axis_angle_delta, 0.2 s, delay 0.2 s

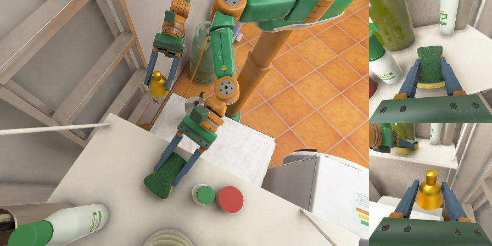R 489 198 406, 55 78 -30, 82 -58 -2, 51. L 532 447 422, 77 51 -38, 55 -83 1, 41. Camera 514 492 849, -13 -33 -94, -95 32 2

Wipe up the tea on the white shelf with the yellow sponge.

right position: 0.2 0.0 -0.1; rotation: 0.23 0.90 -0.37 0.1; gripper: 4.1
left position: 4.5 1.4 -0.4; rotation: -0.02 0.01 1.00 6.4; gripper: 3.9
